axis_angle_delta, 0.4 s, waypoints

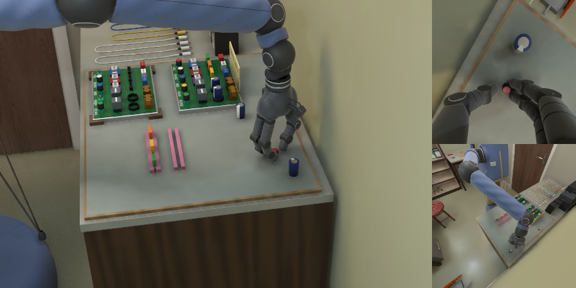R 1005 -258 33, 0 -1 -100, -78 -62 1, 20, tips 0 -22 177, 15 20 178, -15 21 178. Base. Camera 878 -1715 1112, -1 81 -59, 100 0 -3

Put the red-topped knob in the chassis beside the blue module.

position: 0.0 0.0 0.0; rotation: -0.88 0.47 0.13 0.1; gripper: 0.5; thumb: 0.0 0.8 0.0; index: 0.0 -0.7 0.0; middle: 0.0 -1.0 0.0
base: 0.0 0.0 0.0
